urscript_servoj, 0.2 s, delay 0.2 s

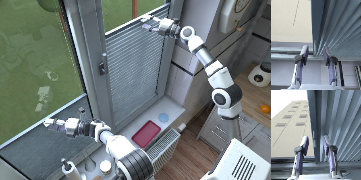R joints 150 5 40 50 -32 40, 779 -224 1659, 93 36 -1, -1 0 -100, 38. L joints 151 -5 95 -114 -54 44, 712 373 1381, 69 72 0, 0 0 -100, 39. Torso joints 711. Camera 123 361 2169, 50 -41 -76, -61 -79 2
servoj([2.6177, 0.0874, 0.6998, 0.8691, -0.5541, 0.6990]) # right
rq_move(154) # right
servoj([2.6386, -0.0862, 1.6625, -1.9825, -0.9511, 0.7608]) # left
rq_move(152) # left
set_torso([0.711])

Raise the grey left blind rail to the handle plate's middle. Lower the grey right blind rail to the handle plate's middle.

servoj([2.6003, 0.0844, 0.6685, 0.8564, -0.5609, 0.7183]) # right
rq_move(255) # right
servoj([2.6302, -0.0758, 1.6516, -1.9921, -0.9502, 0.7567]) # left
rq_move(255) # left
